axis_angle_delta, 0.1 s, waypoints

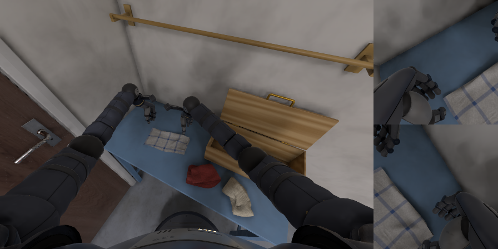R 587 19 85, -32 10 -94, 95 4 -32, 54, tips 15 12 124, 21 81 125, 4 81 125, -13 81 122, -28 84 110. L 646 208 87, -38 1 -92, -87 33 36, 24, tips 15 -27 124, 21 -66 125, 4 -66 126, -13 -66 122, -28 -69 109. Base. Head 0 52. Camera 125 0 716, 61 0 -79, 0 -100 0

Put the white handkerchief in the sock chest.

right position: -0.1 0.3 0.3; rotation: -0.06 -0.39 0.92 3.8; gripper: 5.4; thumb: 0.0 0.0 0.0; index: 0.0 0.0 0.0; middle: 0.0 0.0 0.0; ring: 0.0 0.0 0.0; little: 0.0 -0.1 0.0
left position: -0.1 0.3 0.4; rotation: 0.17 0.95 0.24 0.6; gripper: 2.4; thumb: 0.0 0.1 0.1; index: 0.0 0.0 0.0; middle: 0.0 0.0 0.0; ring: 0.0 0.0 0.0; little: 0.0 0.0 0.0
base: 0.0 0.0 0.1
